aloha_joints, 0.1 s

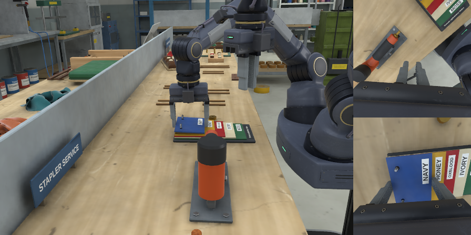R joints -34 56 7 70 -21 70 138, 475 102 37, -3 0 -100, -100 -2 3, 87. L joints -6 -7 -4 102 -21 86 -47, 332 305 210, 0 0 -100, -76 -65 0, 16. Torso joints 441. Base. Camera 415 1030 388, 10 -94 -34, -99 -10 -2
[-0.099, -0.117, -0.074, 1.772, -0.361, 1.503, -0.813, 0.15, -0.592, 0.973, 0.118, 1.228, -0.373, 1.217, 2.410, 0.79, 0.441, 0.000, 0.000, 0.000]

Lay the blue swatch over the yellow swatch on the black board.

[-0.100, -0.118, -0.073, 1.772, -0.361, 1.504, -0.812, 0.15, -0.598, 0.969, 0.113, 1.243, -0.380, 1.203, 2.418, 0.94, 0.441, 0.000, 0.000, 0.000]
